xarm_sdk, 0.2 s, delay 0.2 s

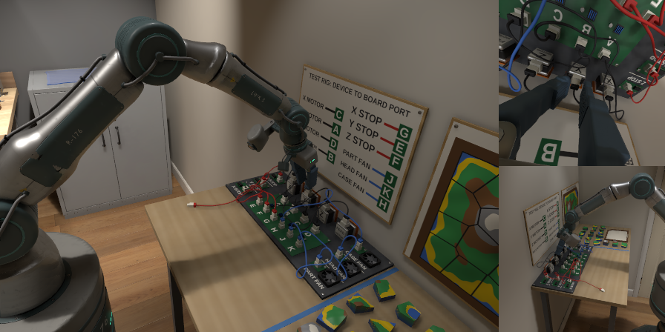R 682 338 106, 31 25 -92, -52 85 6, 21. Base. Camera 431 -500 628, 9 87 -49, 100 -8 5
arm.set_servo_cartesian([682.2, 338.2, 106.1, 176.4, 23.0, -150.3])
arm.set_gripper_position(198)
base.move(0.0, 0.0, 0.0)

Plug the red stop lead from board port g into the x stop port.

arm.set_servo_cartesian([639.9, 333.9, 169.0, 169.3, -1.1, -156.7])
arm.set_gripper_position(274)
base.move(-0.1, 0.0, 0.0)
